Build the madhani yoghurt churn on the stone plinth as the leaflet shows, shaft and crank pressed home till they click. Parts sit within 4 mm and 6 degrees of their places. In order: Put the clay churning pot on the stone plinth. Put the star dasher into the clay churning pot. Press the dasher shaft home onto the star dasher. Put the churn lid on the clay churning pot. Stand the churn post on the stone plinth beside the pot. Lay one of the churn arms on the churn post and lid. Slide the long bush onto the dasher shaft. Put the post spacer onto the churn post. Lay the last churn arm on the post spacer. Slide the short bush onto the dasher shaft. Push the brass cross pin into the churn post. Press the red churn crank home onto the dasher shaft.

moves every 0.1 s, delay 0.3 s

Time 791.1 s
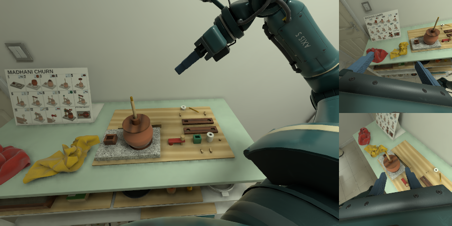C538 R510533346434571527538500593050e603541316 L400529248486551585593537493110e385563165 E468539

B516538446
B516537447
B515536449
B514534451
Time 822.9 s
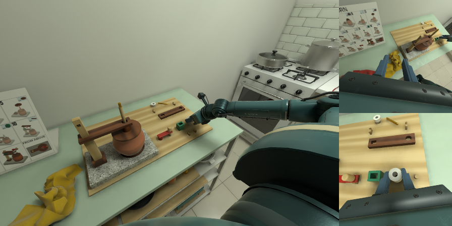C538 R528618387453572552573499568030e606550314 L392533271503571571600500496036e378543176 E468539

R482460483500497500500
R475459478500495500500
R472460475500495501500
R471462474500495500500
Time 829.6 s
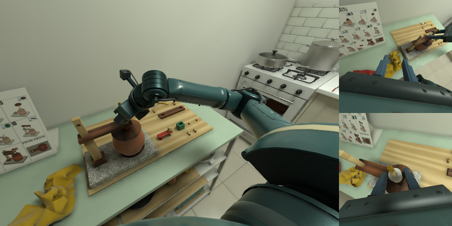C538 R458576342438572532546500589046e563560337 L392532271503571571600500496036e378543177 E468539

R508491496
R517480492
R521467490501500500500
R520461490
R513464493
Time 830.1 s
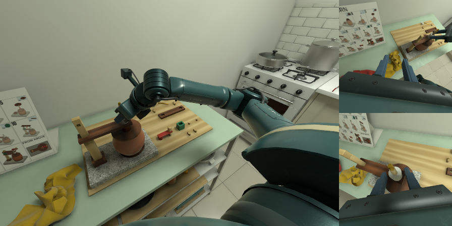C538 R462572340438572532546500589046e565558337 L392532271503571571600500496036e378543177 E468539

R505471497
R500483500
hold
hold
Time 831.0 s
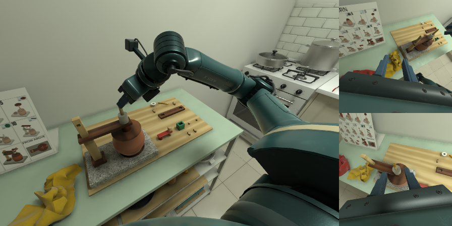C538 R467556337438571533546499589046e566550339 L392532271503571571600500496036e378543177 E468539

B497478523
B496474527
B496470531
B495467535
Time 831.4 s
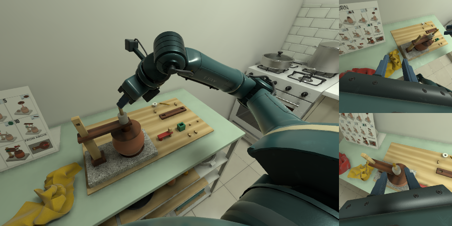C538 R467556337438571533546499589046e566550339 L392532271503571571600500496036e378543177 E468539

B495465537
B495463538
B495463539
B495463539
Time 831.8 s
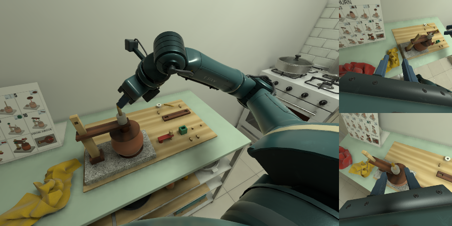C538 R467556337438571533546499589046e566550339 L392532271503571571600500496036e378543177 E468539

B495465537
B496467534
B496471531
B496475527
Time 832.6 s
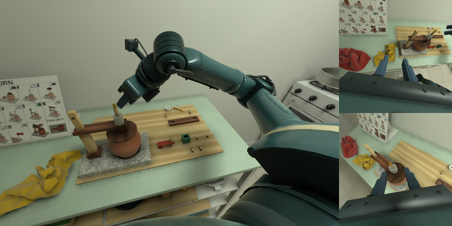C538 R467556337438571533546499589046e566550339 L392532271503571571600500496036e377543177 E468539

hold
hold
hold
hold
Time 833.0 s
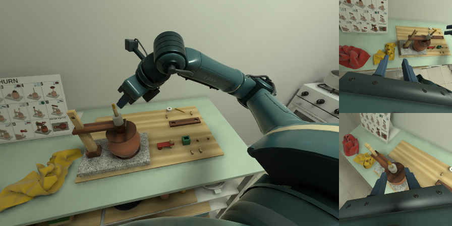C538 R467556337438571533546499589046e566550339 L392532271503571571600500496036e377543177 E468539

hold
hold
R510506503500497500496
R522513506500493499500
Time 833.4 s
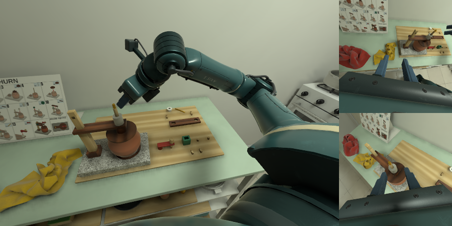C538 R467556337438571533546499589046e566550339 L392532271503571571600500496036e378543177 E468539

R534521509500489499500
R540527511500486499500
R542530512499485499500
R542531511499486499500
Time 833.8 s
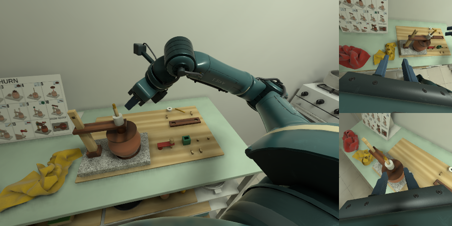C538 R476561340436572527538499593042e579552334 L392532271503571571600500496036e378543177 E468539

R541533511500486499500
R540535511500486499500
R540537511499487499500
R539538510500487499500
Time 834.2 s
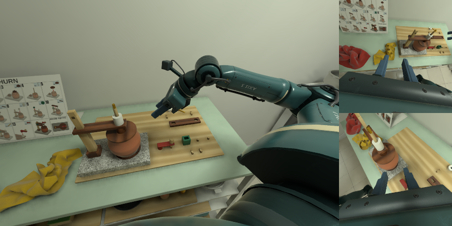C538 R494574345433573513517499598042e602547319 L392532271503571571600500496036e378543177 E468539

R538538510500487499500
R537539510500487499500
R535539509500488499500
R533538508500489499500
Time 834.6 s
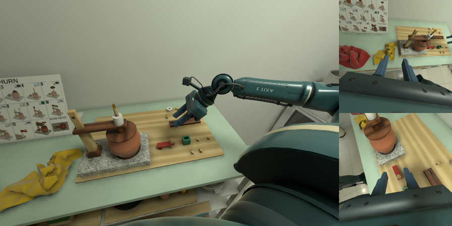C538 R510590350432574500499500600042e610540310 L392532271503571571600500496036e378543177 E468539

R527532507500491499500
R519524505500493499500
R510512502
R503504500
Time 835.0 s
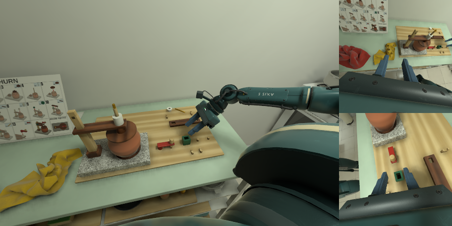C538 R524606353434574489484500599042e610541309 L392532271503571571600500496036e378543177 E468539

hold
R500500500
R499501500
R495506500500499500500
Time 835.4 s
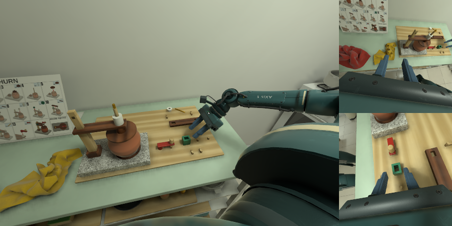C538 R527609354435575487480500598042e610541310 L392532271503571571600500496036e378543177 E468539

R490512499501499500500
R487517499
R486519498
R489518498
R493515499
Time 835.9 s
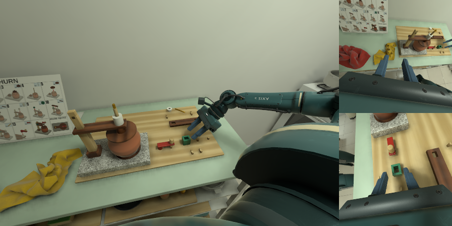C538 R524613354435575487480499598042e608545311 L392532271503571571600500496036e378543177 E468539

R496510499
R498506500
hold
hold
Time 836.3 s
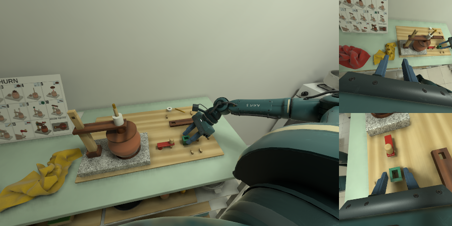C538 R520620353435575487479499598042e606550313 L392532271503571571600500496036e378543177 E468539

R500500500500500500460
R500500500500500500460
R500500500500500500460
hold
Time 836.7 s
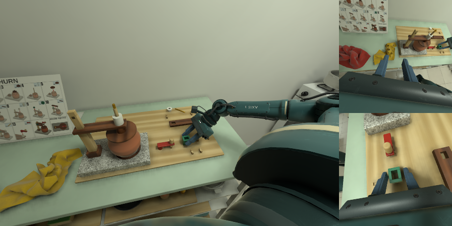C538 R520621353435575487480499598042e606550314 L392532271503571571600500496036e378543177 E468539

hold
hold
hold
hold
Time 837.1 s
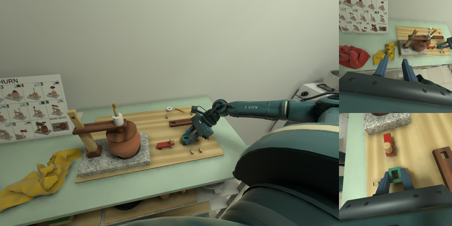C538 R520621353435575487480499598028e606550314 L392532271503571571600500496036e378543177 E468539

R500486500
R497472499
R485462497
R471459494
R464458493
R463458492e487504514
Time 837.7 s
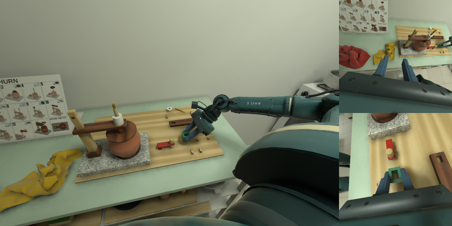C538 R517611353435575487480499598028e607547313 L392532271503571571600500496036e377543177 E468539

R462458492e483506517
R462458493
R462459492
R462459492
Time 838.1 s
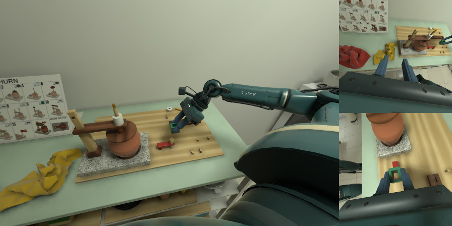C538 R501593349435575487480499598028e602549319 L392532271503571571600500496036e378543177 E468539

R462459492
R463459493
R462458493
R462458492
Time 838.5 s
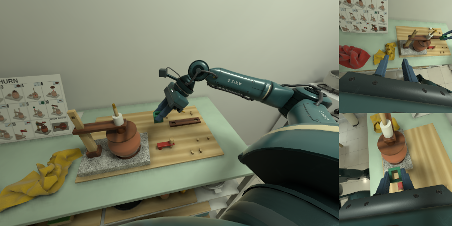C538 R485575346435575487479499598028e589552328 L392532271503571571600500496036e378543177 E468539

R461460492
R459463492
R454473490500500501500
R449484489
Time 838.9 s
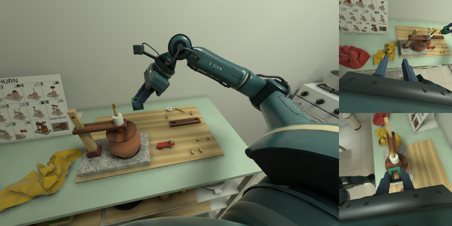C538 R469557342435575487479500598028e571549337 L392532271503571571600500496036e378543177 E468539

R447498489
R449507489
R459511491
R470510494
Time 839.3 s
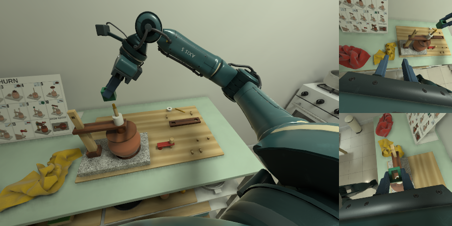C538 R448550338435575486479500598028e549545341 L392532271503571571600500496036e378543177 E468539

R485507497
R495503499
hold
hold
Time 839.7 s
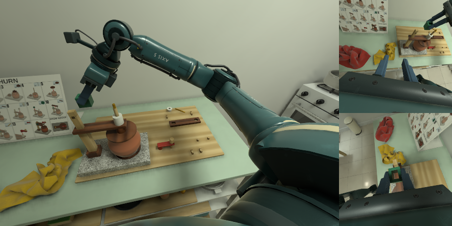C538 R434554335435575487479499598028e538546341 L393532271503571571600500496036e378543177 E468539

R493500499
R485501497
R479501495500501499500
R477502495
R480503496
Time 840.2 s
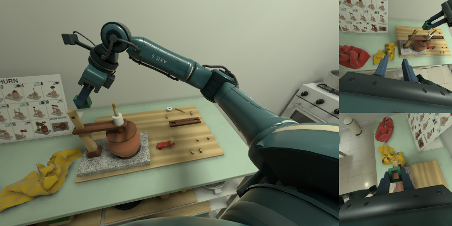C538 R432554334435575487479499598028e535545340 L392532271503571571600500496036e377543177 E468539

R487505498
R494506499
R498507500
R500507500
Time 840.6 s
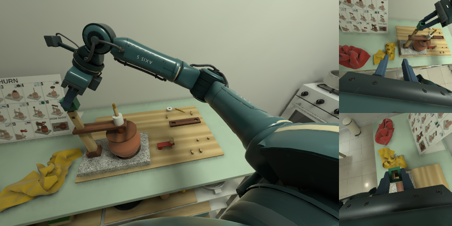C538 R424555332435575487480499598028e528545339 L392532271503571571600500496036e378543177 E468539

R500506500
R500504500
hold
hold
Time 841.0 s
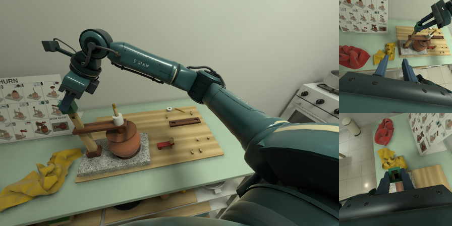C538 R423558332435575487480499598028e528546339 L392532271503571571600500496036e378543177 E468539

hold
R501510500
R500522500
R500531500
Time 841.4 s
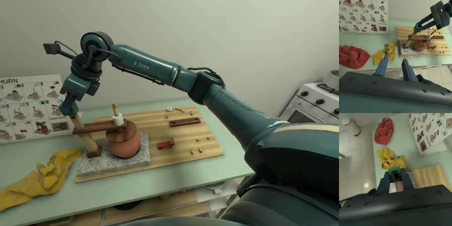C538 R423559332435575487480499598028e528546339 L392532271503571571600500496036e378543177 E468539

R500533500
R500529500
R500520500500500499514
R500510500
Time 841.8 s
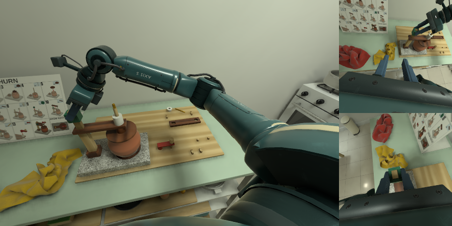C538 R423570332435575487480499598028e530552338 L392532271503571571600500496036e378543177 E468539

R500503500500500500500
hold
hold
hold
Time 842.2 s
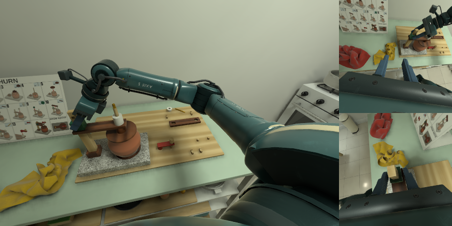C538 R423576332436576487480500598042e530555338 L392532271503571571600500496036e378543177 E468539

R509490502
R519479505500500500512
R529470509
R536467514500500499500
R540468520
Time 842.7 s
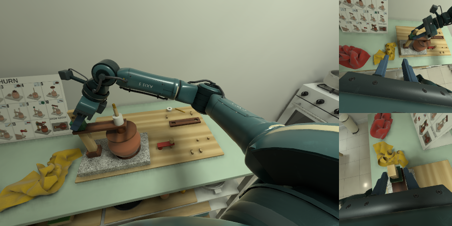C538 R425573333436576487480500598043e534553339 L392532271503571571600500496036e378543177 E468539

R542472524
R544480527500499499500e535489501
R545490529500499498500
R544506528
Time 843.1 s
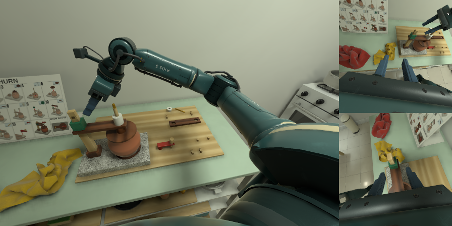C538 R441559340436576488481500598054e546548341 L392532271503571571600500496036e378543177 E468539

R543521527500500498500
R540531525
R538535524
R537536523500500499500
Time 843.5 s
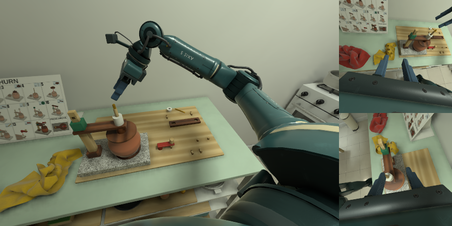C538 R460558352437577487480500598054e562549340 L392533271503571571600500496036e378543177 E468539

R537536523
R537537523501500499500
R538537523
R537536523500500498500
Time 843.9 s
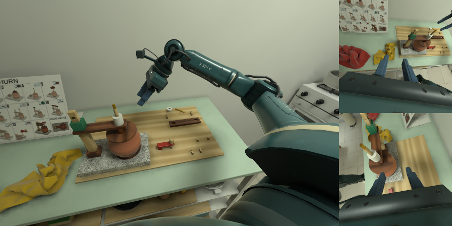C538 R476573362438578487480500598054e575554335 L392533271503571571600500496036e378543176 E468539

R537536523
R537537523
R537537523500500499500
R537536523
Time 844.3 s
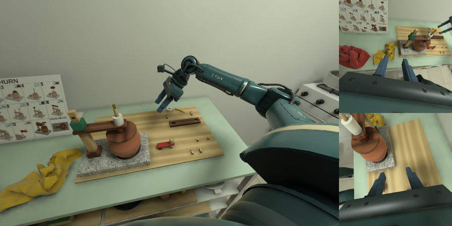C538 R492588372440579488480500598054e583557331 L392533271503571571600500496036e378543177 E468539

R535534522500500499500
R529528518500500499500
R521521512
R511511506
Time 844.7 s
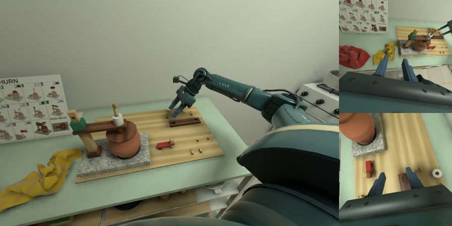C538 R508604382440579487480500598054e586560328 L392533271503571571600500496036e378543177 E468539

hold
R500500501
hold
hold
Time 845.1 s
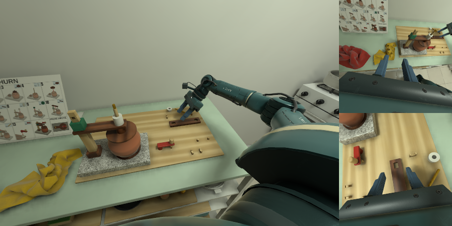C538 R515611386441580487479500598054e585561328 L392533271503571571600500496036e378543177 E468539

R495506499501500499500
R491513498
R488519496501501500500
R488521497
R491519498
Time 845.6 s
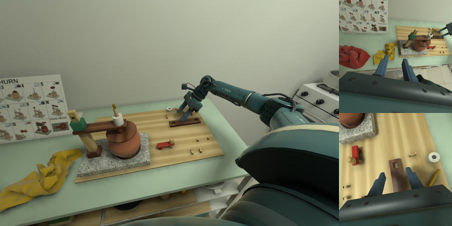C538 R514614386442580488479500598054e584562329 L392533271503571571600500496036e378543177 E468539

R495515499
R497511499
R499506499
R499502500
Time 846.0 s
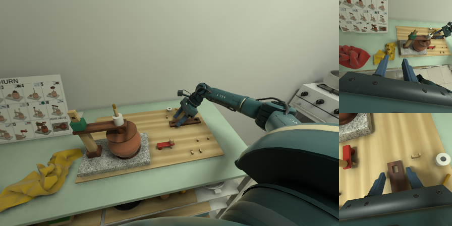C538 R510622385441580489480499598054e582566329 L392533271503571571600500496036e378543177 E468539

hold
R500500500
R500500500500500500460
R500500500500500500460
R500500500500500500460
